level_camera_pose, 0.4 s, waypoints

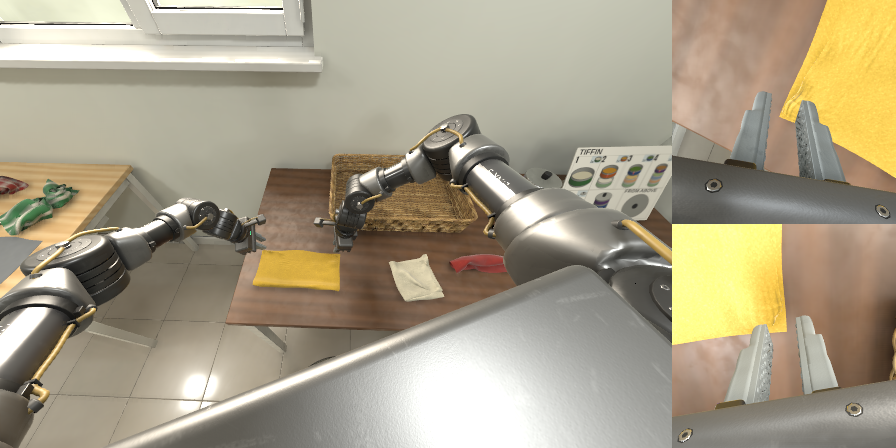R 2 717 426, -20 97 9, -10 -11 99, 20. L -267 717 439, 27 92 27, 18 22 -96, 21. Base. Camera 785, 0 81 59, 100 0 0
R500679357480597509490489599020 L433679360527592527518522404021 B500500500

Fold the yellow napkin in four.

R501679356480598508479488597040 L439679356525592531529523407034
